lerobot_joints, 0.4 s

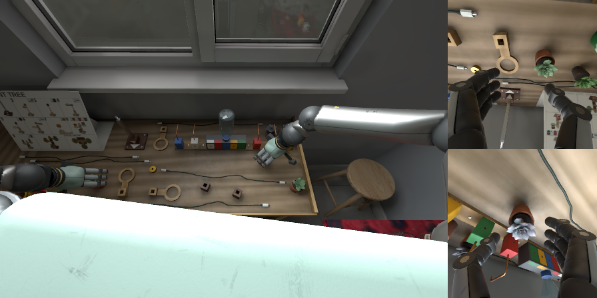R joints 78 38 -114 100 -46 -16 4, 502 -140 849, 15 19 -97, -79 61 0, 77, tips 0 -48 145, 23 46 147, 0 46 147, -23 46 147. L joints 70 112 -114 119 -28 -13 2, 287 549 904, 34 3 -94, -11 99 -1, 77, tips 0 48 145, 23 -46 147, 0 -46 146, -23 -45 147. Torso joints 846. Base. Camera 118 10 1555, 48 6 -88, 12 -99 0
{"right_j1.pos": 78.2, "right_j2.pos": 38.0, "right_j3.pos": -113.5, "right_j4.pos": 99.9, "right_j5.pos": -46.3, "right_j6.pos": -15.8, "right_j7.pos": 4.2, "right_grip.pos": 61, "right_thumb_x.pos": 0.0, "right_thumb_y.pos": -48.4, "right_thumb_z.pos": 145.1, "right_index_x.pos": 23.0, "right_index_y.pos": 46.0, "right_index_z.pos": 146.6, "right_middle_x.pos": 0.0, "right_middle_y.pos": 46.4, "right_middle_z.pos": 146.8, "right_ring_x.pos": -23.0, "right_ring_y.pos": 46.3, "right_ring_z.pos": 146.7, "left_j1.pos": 69.8, "left_j2.pos": 111.8, "left_j3.pos": -113.9, "left_j4.pos": 118.8, "left_j5.pos": -27.7, "left_j6.pos": -13.3, "left_j7.pos": 2.5, "left_grip.pos": 61, "left_thumb_x.pos": 0.0, "left_thumb_y.pos": 48.3, "left_thumb_z.pos": 145.0, "left_index_x.pos": 23.0, "left_index_y.pos": -46.1, "left_index_z.pos": 146.7, "left_middle_x.pos": 0.0, "left_middle_y.pos": -46.3, "left_middle_z.pos": 146.5, "left_ring_x.pos": -23.0, "left_ring_y.pos": -45.5, "left_ring_z.pos": 146.9, "t1.pos": 845.9, "forward.pos": 0.0, "left.pos": 0.0, "turn_left.pos": 0.0}

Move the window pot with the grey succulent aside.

{"right_j1.pos": 74.7, "right_j2.pos": 35.5, "right_j3.pos": -115.8, "right_j4.pos": 94.7, "right_j5.pos": -41.5, "right_j6.pos": -15.9, "right_j7.pos": 1.4, "right_grip.pos": 51, "right_thumb_x.pos": 0.0, "right_thumb_y.pos": -40.3, "right_thumb_z.pos": 145.1, "right_index_x.pos": 23.0, "right_index_y.pos": 41.0, "right_index_z.pos": 146.6, "right_middle_x.pos": 0.0, "right_middle_y.pos": 38.4, "right_middle_z.pos": 146.8, "right_ring_x.pos": -23.0, "right_ring_y.pos": 38.2, "right_ring_z.pos": 146.7, "left_j1.pos": 69.8, "left_j2.pos": 111.9, "left_j3.pos": -113.7, "left_j4.pos": 118.9, "left_j5.pos": -27.9, "left_j6.pos": -13.3, "left_j7.pos": 2.5, "left_grip.pos": 61, "left_thumb_x.pos": 0.0, "left_thumb_y.pos": 47.8, "left_thumb_z.pos": 145.1, "left_index_x.pos": 23.0, "left_index_y.pos": -46.5, "left_index_z.pos": 146.8, "left_middle_x.pos": 0.0, "left_middle_y.pos": -47.4, "left_middle_z.pos": 146.5, "left_ring_x.pos": -23.0, "left_ring_y.pos": -45.8, "left_ring_z.pos": 146.9, "t1.pos": 844.8, "forward.pos": 0.0, "left.pos": 0.1, "turn_left.pos": 0.0}
